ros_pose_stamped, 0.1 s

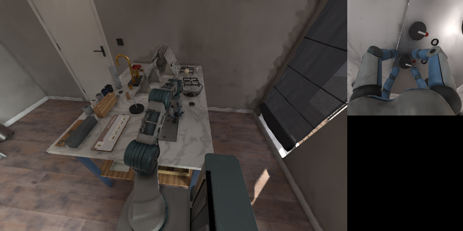R 24 -666 893, 0 0 -100, 89 -46 0, 54, tips 0 -37 158, 36 0 158, 0 37 157, -36 0 157. Base. Head -83 43. Camera -50 81 1565, 9 -72 -68, -99 -12 0
pose: {position: {x: 0.0244, y: -0.6663, z: 0.8929}, orientation: {x: 0.853, y: 0.522, z: 0.000, w: 0.000}}
gripper: {position: 0.0542}
thumb: {thumb_x: 0.0000, thumb_y: -0.0367, thumb_z: 0.1577}
index: {index_x: 0.0361, index_y: 0.0000, index_z: 0.1576}
middle: {middle_x: 0.0000, middle_y: 0.0365, middle_z: 0.1573}
ring: {ring_x: -0.0361, ring_y: 0.0000, ring_z: 0.1572}
base: {forward: 0.0000, left: 0.0000, turn_left: 0.000}
head: {pan: -1.448, tilt: 0.752}

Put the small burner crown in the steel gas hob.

pose: {position: {x: 0.0243, y: -0.6664, z: 0.9067}, orientation: {x: 0.853, y: 0.522, z: 0.000, w: 0.000}}
gripper: {position: 0.0762}
thumb: {thumb_x: 0.0000, thumb_y: -0.0478, thumb_z: 0.1577}
index: {index_x: 0.0476, index_y: 0.0000, index_z: 0.1575}
middle: {middle_x: 0.0000, middle_y: 0.0478, middle_z: 0.1573}
ring: {ring_x: -0.0482, ring_y: 0.0000, ring_z: 0.1572}
head: {pan: -1.446, tilt: 0.752}
